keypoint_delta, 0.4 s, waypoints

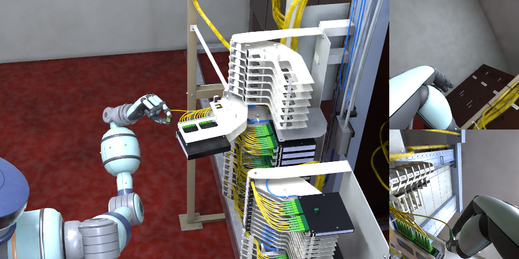R -69 1223 1479, 72 6 -69, 18 -98 11, 0, tips 14 37 124, 16 57 124, 7 44 64, -10 43 57. L -632 1139 1426, 93 -5 36, 36 20 -91, 96, tips 15 12 123, 21 -106 124, 4 -106 125, -13 -107 122. Camera 2306, 1 65 76, 100 -1 0

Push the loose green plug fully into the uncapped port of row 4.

R504553495507472503498462502t501505499i501494498m500499501r500500500 L500500500
